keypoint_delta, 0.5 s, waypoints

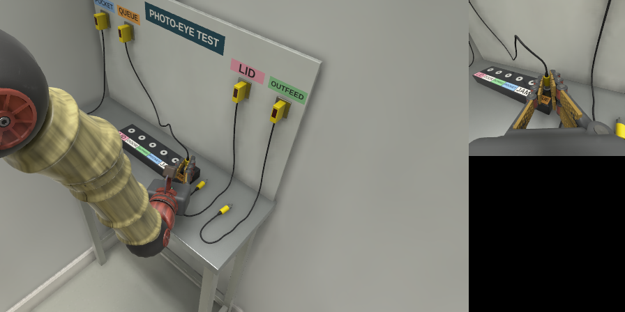R -54 599 594, 16 24 96, 99 0 -17, 14. Camera 663, 9 68 73, 99 -13 0

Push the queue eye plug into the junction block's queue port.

R501498501513504496486505501
